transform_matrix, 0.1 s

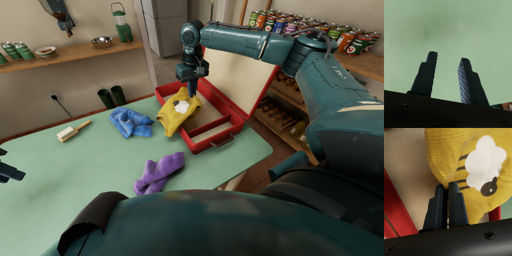R 524 -271 160, 1 0 -100, 0 100 0, 4. L 459 305 137, 0 -8 -100, -36 -93 8, 28. Base. Head -29 49. Camera 98 -37 503, 58 -32 -75, -48 -88 0
right matrix: -1.000 -0.004 0.006 0.524 -0.004 1.000 0.004 -0.271 -0.006 0.004 -1.000 0.160; gripper: 0.004
left matrix: 0.933 -0.359 -0.003 0.459 -0.358 -0.930 -0.084 0.305 0.027 0.080 -0.996 0.137; gripper: 0.028
base: 0.000 0.000 0.000
head: -0.500 0.850

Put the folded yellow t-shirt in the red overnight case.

right matrix: -1.000 -0.004 0.002 0.524 -0.004 1.000 -0.003 -0.275 -0.002 -0.003 -1.000 0.156; gripper: 0.000
